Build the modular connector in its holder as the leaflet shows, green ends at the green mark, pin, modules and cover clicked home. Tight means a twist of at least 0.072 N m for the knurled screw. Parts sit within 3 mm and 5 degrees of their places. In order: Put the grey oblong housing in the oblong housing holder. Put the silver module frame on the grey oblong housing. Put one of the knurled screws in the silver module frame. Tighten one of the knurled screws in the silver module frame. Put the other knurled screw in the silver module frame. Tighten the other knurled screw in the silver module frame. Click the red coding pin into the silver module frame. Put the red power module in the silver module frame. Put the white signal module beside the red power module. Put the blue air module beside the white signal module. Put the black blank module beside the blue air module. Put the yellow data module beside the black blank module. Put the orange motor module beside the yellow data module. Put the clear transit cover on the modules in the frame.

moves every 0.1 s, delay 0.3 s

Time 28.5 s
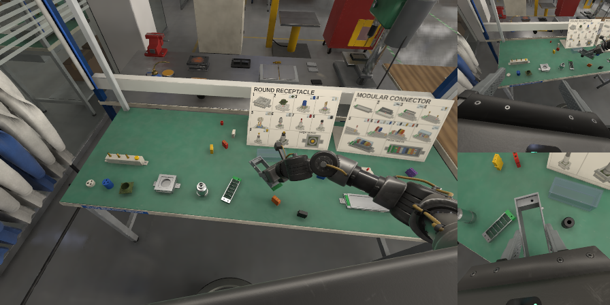C552 R535677369470583547583499555047e612612303 L364589280527550582592513462110e367530166 E490552

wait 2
R515500498500508500500
R530500497500516500500
R542501495500522500500
R549501495500525500500
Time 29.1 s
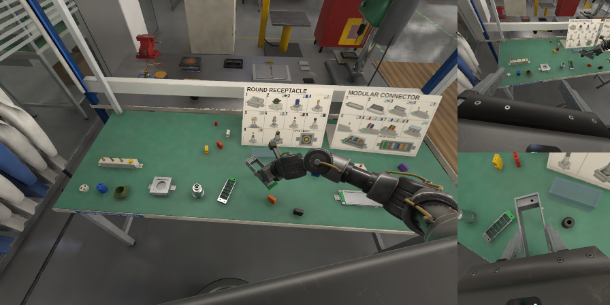C552 R532677370469583546582499557047e610612306 L363589277526550583592513464110e368530163 E489552

R554501494500527500500
R555501494501529500500
R555501493501530500500
R556501493500530500500
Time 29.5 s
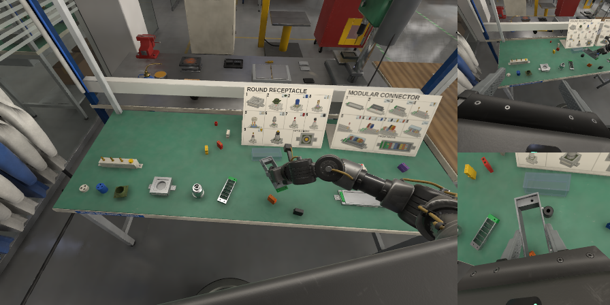C552 R551677368486583554597500526047e620610297 L363589277526550583592513464110e368530163 E489552

R557501492500529500500
R556501492500529500500
R557502491500530499500e503506484
R556502491500530499500
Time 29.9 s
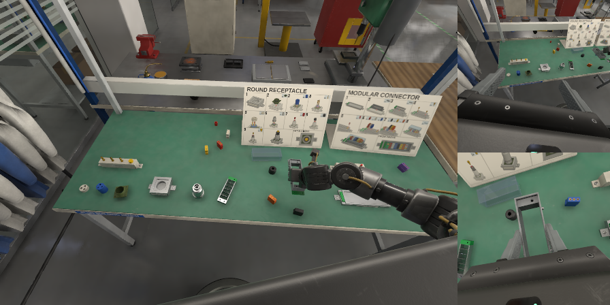C552 R572678365507583555599500487047e625609291 L363589277526550583592513464110e368530163 E489552

R555502490500530500500
R555501490500530500500
R555501489499530499500
R555502489499529499500
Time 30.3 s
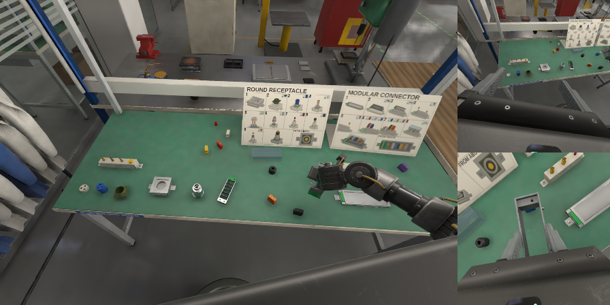C552 R596679362530583547585500447047e627611284 L363589277526550583592513464110e368530163 E489552

R554502489500529500500
R553502489500529500500
R548505489500528500500
R541509490500525500500
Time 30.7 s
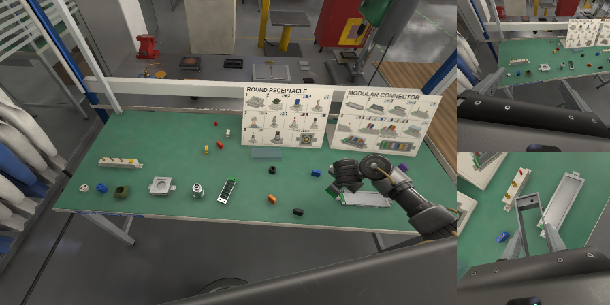C552 R620679357547583530554500416047e624616280 L363589277526550583592513464110e368530163 E489552

R533515492500522499500
R524520494499519499500
R513523497500514500500
R503522499500508501500
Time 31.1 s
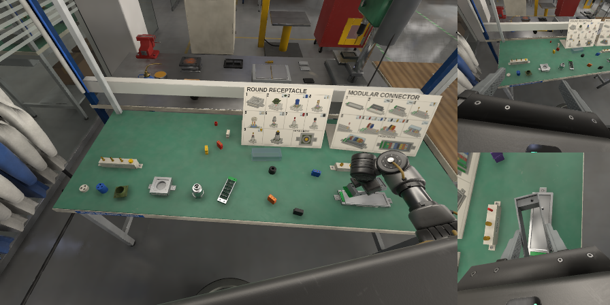C552 R641682353555583509516500401047e622618281 L363589277526550583592513464110e368530163 E489552

R499514500500504500500
hold
hold
hold
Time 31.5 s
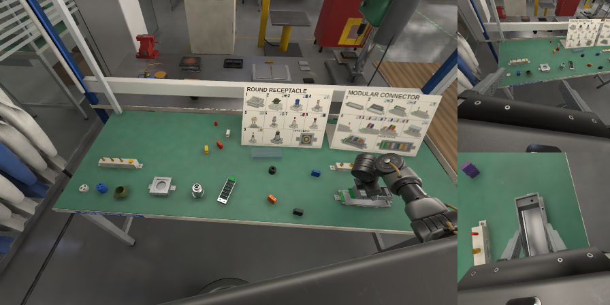C552 R648691351556583497494500400047e620616286 L363589277526550583592513464110e368530163 E489552

R500503501500499500500
R501506502
R501507503500499500500
R501507503
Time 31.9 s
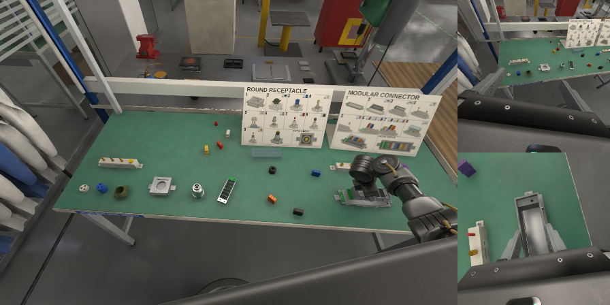C552 R648692351556583496493500400047e620616287 L363589277526550583592513464110e368530163 E489552

R500506502
R500505500
R499505499
R500504500
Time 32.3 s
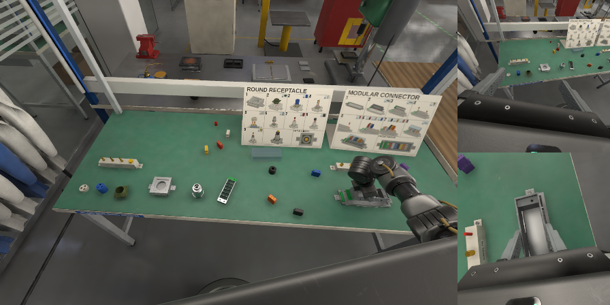C552 R648696352556583497494500400047e619616289 L363589277526550583592513464110e368530163 E489552

R500505500
R500505500
hold
hold
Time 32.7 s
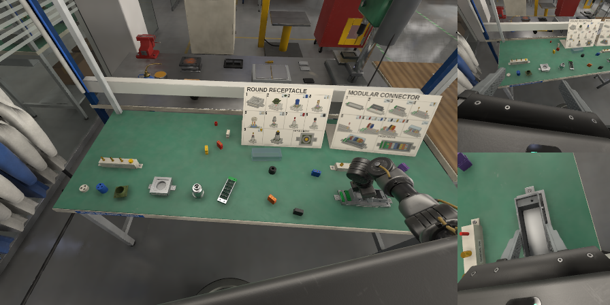C552 R648698352556583497494500400047e619616290 L363589277526550583592513464110e368530163 E489552

hold
R499501499
R500497499
R500492500
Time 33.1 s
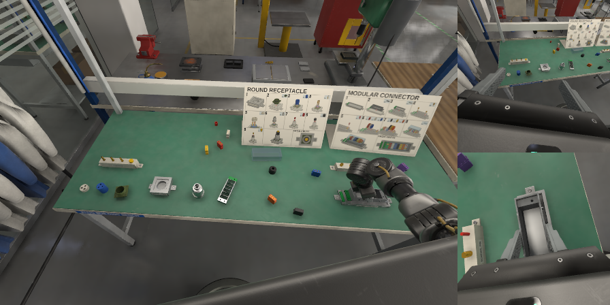C552 R649698353556583497494501400047e620616290 L363589277526549583592513464110e368530164 E489552

R500488500
R499491499
hold
hold
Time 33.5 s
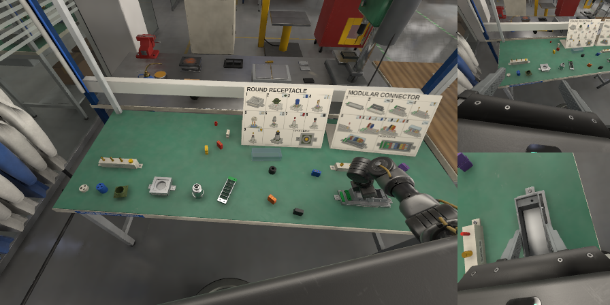C552 R648696352556583497494500400047e619616289 L363589277526550583592513464110e368530163 E489552

hold
R500502502
R500504502
R500504502
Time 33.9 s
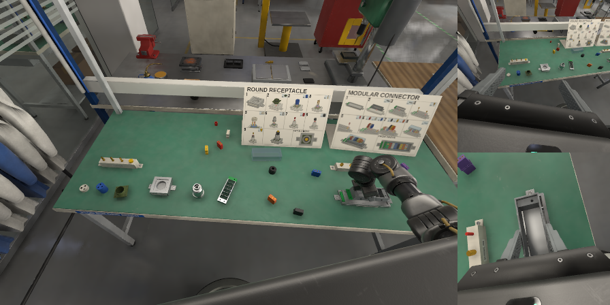C552 R648694352556583497494500400047e620616289 L363589277526550583592513464110e368530163 E489552

R499504500
R499505500
R500506500
R500505500
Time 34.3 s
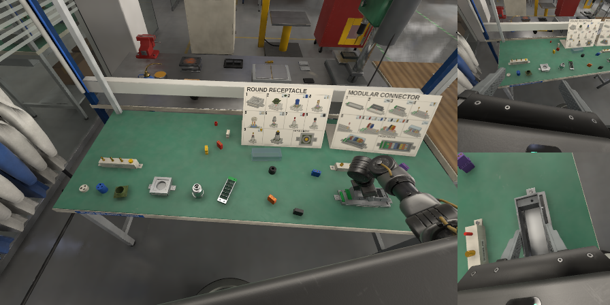C552 R648696353556583497494500400047e619616290 L363589277526550583592513464110e368530163 E489552

R499505500
hold
hold
hold
